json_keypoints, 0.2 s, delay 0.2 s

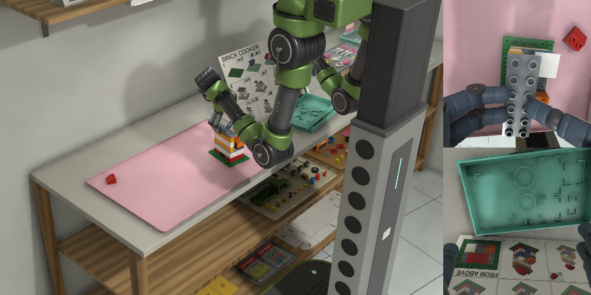R 463 -400 937, 0 0 -100, -9 100 0, 126, tips 0 -75 146, 12 74 147, -12 74 147. L 457 86 903, 0 -3 -100, -17 -99 3, 14, tips 0 16 130, 12 -15 131, -12 -15 130. Base. Camera -833 1528 2034, 57 -63 -53, -74 -68 1
{"right": {"points": [463.2, -399.5, 1057.2, 469.4, -472.6, 937.4, 456.5, -327.1, 937.0], "thumb": [0.0, -74.9, 145.6], "index": [11.5, 73.7, 146.7], "middle": [-11.5, 73.7, 146.7]}, "left": {"points": [456.5, 88.8, 1022.8, 454.2, 68.5, 903.3, 459.9, 102.5, 902.4], "thumb": [0.0, 16.3, 129.6], "index": [11.5, -15.3, 130.5], "middle": [-11.5, -15.3, 130.5]}, "base": [0.0, 0.0, 0.000]}

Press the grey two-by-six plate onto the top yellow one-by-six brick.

{"right": {"points": [463.6, -399.8, 1056.9, 469.7, -472.8, 937.0, 456.7, -327.3, 936.8], "index": [11.5, 73.6, 146.7], "middle": [-11.5, 73.6, 146.7]}, "left": {"points": [457.4, 96.3, 1009.8, 455.0, 76.6, 891.0, 458.3, 96.3, 889.4], "thumb": [0.0, 7.1, 124.6], "index": [11.5, -8.5, 127.4], "middle": [-11.5, -8.6, 127.3]}, "base": [0.2, -0.1, 0.000]}
